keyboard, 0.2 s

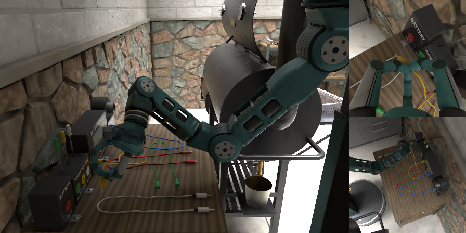R -186 392 578, -56 79 -25, -46 -5 88, 0, tips 0 -4 133, 9 5 137, -9 5 138. Base. Camera 1354, -1 37 93, 100 2 0

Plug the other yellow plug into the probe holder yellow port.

> a10 r4 s17 i10 q3 j8 z23 index -1 -1 -1 middle 0 0 -1
